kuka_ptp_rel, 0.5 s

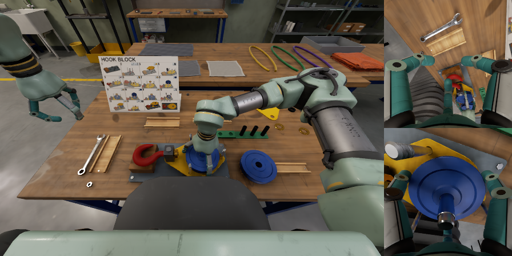R joints 93 21 -102 126 -123 95 2, 358 -43 878, 1 1 -100, -26 -97 -1, 141, tips 0 -81 146, 67 36 147, -68 38 147. L joints 130 68 -115 106 -115 121 0, 415 410 1055, 0 -1 -100, 100 9 0, 57, tips 0 36 138, 32 -18 138, -32 -18 138. Torso joints 331. Base. Head 0 50. Camera 102 2 1361, 64 0 -77, 0 -100 0

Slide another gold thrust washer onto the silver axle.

R: PTP_REL {A1 3.51, A2 0.37, A3 2.92, A4 0.64, A5 4.23, A6 1.99, A7 -1.23}
R: GRIP(141.6)
R: SET_thumb({thumb_x 0.0, thumb_y -0.1, thumb_z -0.2})
R: SET_index({index_x 2.7, index_y 3.4, index_z -1.5})
R: SET_middle({middle_x -1.9, middle_y 1.9, middle_z -0.5})
L: GRIP(56.6)
